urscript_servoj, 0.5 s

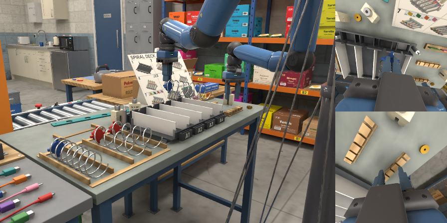R joints 16 -7 107 0 -100 23, 381 -300 925, -1 0 -100, -62 -79 1, 40. L joints -28 35 66 0 -102 28, 576 -42 1023, 0 1 -100, 1 -100 -1, 7. Torso joints 830. Base. Camera -222 920 1219, 61 -74 -27, -77 -64 1
servoj([0.2717, -0.1183, 1.8655, -0.0045, -1.7514, 0.3929]) # right
rq_move(147) # right
servoj([-0.4828, 0.6168, 1.1547, -0.0065, -1.7718, 0.4919]) # left
rq_move(236) # left
set_torso([0.830])
set_base([0.000, 0.000, 0.0000])

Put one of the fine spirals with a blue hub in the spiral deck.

servoj([-0.5677, 0.6822, 0.9431, -0.0015, -1.6253, 0.5763]) # left
rq_move(255) # left
set_base([0.000, 0.000, -0.0001])
